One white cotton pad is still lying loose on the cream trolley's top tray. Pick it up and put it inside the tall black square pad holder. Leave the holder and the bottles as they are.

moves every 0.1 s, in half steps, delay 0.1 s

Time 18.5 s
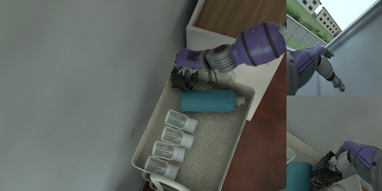C567 R501785388487598513410483541007t515531624i515563626m507544574r490540566e597709379 L506667216412515544544493590096t515512623i521394624m504394625r487393622e584730223

R501492498t500496500i500503500
R501492498i500503500
R503492500t500496500i500504500e501490506
R500492500e498488506
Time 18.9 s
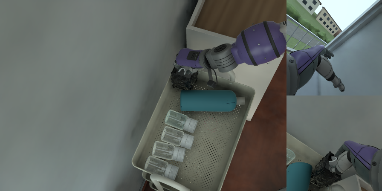C567 R502783388487598513410483541012t515527624i515566625m507544574r490540566e598708380 L506667216412515544544493590096t515512623i521394624m504394625r487393622e584730223

R500492500t500496500i500504500
R500492500t500497500
hold
hold
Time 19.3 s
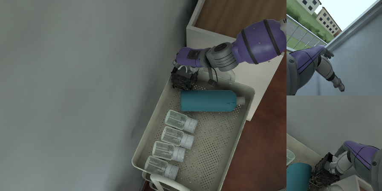C567 R502782388487598513410483541018t515524624i516570625m507544574r490540566e598706380 L506667216412515544544493590096t515512623i521394624m504394625r487393622e585730223

hold
hold
R497498500t500497500i500503500
R496496502
